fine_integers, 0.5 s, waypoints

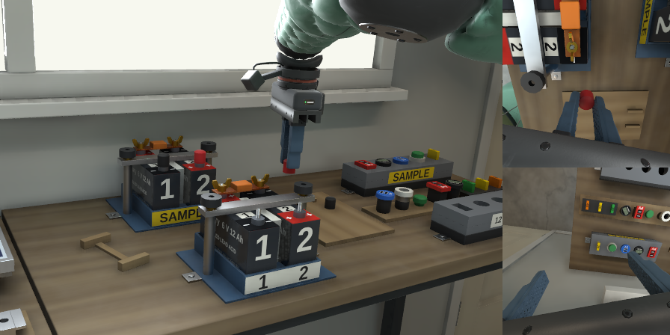R 661 -302 343, 0 0 -100, 0 100 0, 110. L 766 274 143, 0 0 -100, 83 -56 0, 20. Base. Camera 250 1045 400, 59 -76 -29, -78 -63 6
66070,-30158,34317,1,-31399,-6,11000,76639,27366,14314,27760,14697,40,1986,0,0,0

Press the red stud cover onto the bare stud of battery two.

66028,-30073,34375,1,-31391,14,11000,68193,36986,16859,27315,15529,-41,0,-5,1,5
